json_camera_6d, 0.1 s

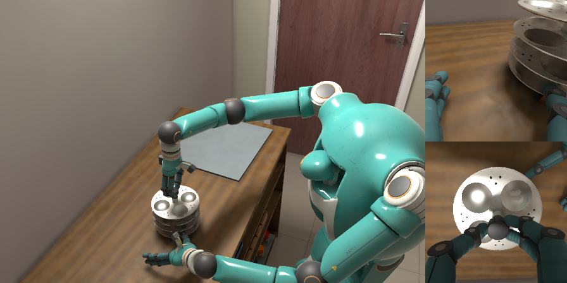R -129 163 1352, 1 81 59, -38 55 -75, 21, tips 0 -18 145, 12 19 145, -12 20 146. L -156 350 1327, -58 -2 81, 74 -41 52, 126, tips 0 75 146, 12 -74 147, -12 -74 147. Base. Camera 1091, -3 -81 -58
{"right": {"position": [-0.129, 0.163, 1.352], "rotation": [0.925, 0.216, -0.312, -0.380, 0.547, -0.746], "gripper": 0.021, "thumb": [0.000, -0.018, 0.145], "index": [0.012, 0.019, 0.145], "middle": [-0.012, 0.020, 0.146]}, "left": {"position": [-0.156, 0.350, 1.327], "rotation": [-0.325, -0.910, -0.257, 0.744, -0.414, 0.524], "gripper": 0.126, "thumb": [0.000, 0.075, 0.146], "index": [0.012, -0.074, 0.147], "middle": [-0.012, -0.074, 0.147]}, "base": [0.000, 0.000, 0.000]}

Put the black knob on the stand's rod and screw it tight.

{"right": {"position": [-0.129, 0.166, 1.351], "rotation": [0.927, 0.211, -0.310, -0.375, 0.547, -0.748], "gripper": 0.006, "thumb": [0.000, -0.003, 0.138], "index": [0.012, 0.007, 0.141], "middle": [-0.012, 0.009, 0.142]}, "left": {"position": [-0.156, 0.353, 1.329], "rotation": [-0.321, -0.914, -0.248, 0.744, -0.405, 0.531], "gripper": 0.126, "thumb": [0.000, 0.072, 0.147], "index": [0.012, -0.074, 0.147], "middle": [-0.012, -0.074, 0.147]}, "base": [0.000, 0.000, 0.000]}
